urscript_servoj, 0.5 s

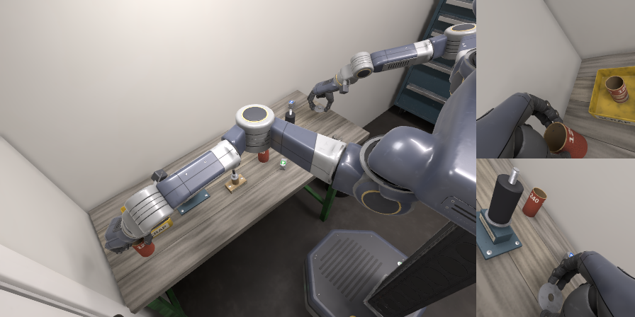R joints 58 82 -103 103 59 -46 34, 511 -190 64, 0 0 -100, 93 38 0, 35, tips 15 21 124, 24 71 125, 6 71 125, -10 43 56, -22 42 51. L joints 18 90 85 75 -58 -72 -55, 434 648 178, 0 1 -100, -75 -67 -1, 35, tips 15 -21 124, 24 -71 126, 6 -71 125, -10 -41 58, -21 -40 53. Torso joints 544. Base. Camera 21 582 800, 54 -36 -76, -64 -76 -9
servoj([1.0175, 1.4304, -1.8047, 1.7919, 1.0272, -0.8053, 0.5918]) # right
rq_move(161) # right
set_thumb([0.015, 0.021, 0.124]) # right
set_index([0.024, 0.071, 0.125]) # right
set_middle([0.006, 0.071, 0.125]) # right
set_ring([-0.010, 0.043, 0.056]) # right
set_little([-0.022, 0.042, 0.051]) # right
servoj([0.3156, 1.5639, 1.4856, 1.3121, -1.0162, -1.2488, -0.9644]) # left
rq_move(162) # left
set_thumb([0.015, -0.021, 0.124]) # left
set_index([0.024, -0.071, 0.126]) # left
set_middle([0.006, -0.071, 0.125]) # left
set_ring([-0.010, -0.041, 0.058]) # left
set_little([-0.021, -0.040, 0.053]) # left
set_torso([0.544])
set_base([0.000, 0.000, 0.0000])

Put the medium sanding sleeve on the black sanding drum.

servoj([1.0176, 1.4281, -1.8067, 1.7910, 1.0243, -0.8039, 0.5924]) # right
rq_move(201) # right
set_thumb([0.016, 0.035, 0.121]) # right
set_index([0.023, 0.062, 0.124]) # right
set_middle([0.006, 0.066, 0.124]) # right
set_ring([-0.010, 0.043, 0.055]) # right
set_little([-0.021, 0.041, 0.051]) # right
servoj([0.1051, 1.6649, 1.4311, 1.5325, -1.0798, -1.4075, -1.1020]) # left
rq_move(201) # left
set_thumb([0.016, -0.033, 0.122]) # left
set_index([0.023, -0.065, 0.124]) # left
set_middle([0.006, -0.066, 0.123]) # left
set_ring([-0.010, -0.042, 0.056]) # left
set_little([-0.021, -0.041, 0.051]) # left
set_torso([0.545])
set_base([0.000, 0.000, 0.0001])
